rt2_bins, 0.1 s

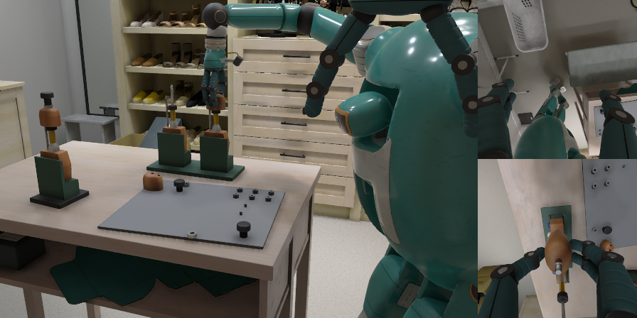R 416 -463 227, 1 0 -100, 46 89 0, 34, tips 0 -25 145, 12 26 147, -12 26 146. L 301 437 380, -1 0 -100, 82 -58 -1, 126, tips 0 75 145, 12 -74 147, -12 -74 147. Base. Camera 485 837 466, -10 -95 -31, -99 10 0

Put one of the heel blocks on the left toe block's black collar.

0 128 128 128 128 128 128 180 128 127 128 128 130 128 128 130 128 128 128 128 128 128 128 0 128 128 128 128 128 128 128 128 128 128 128 128
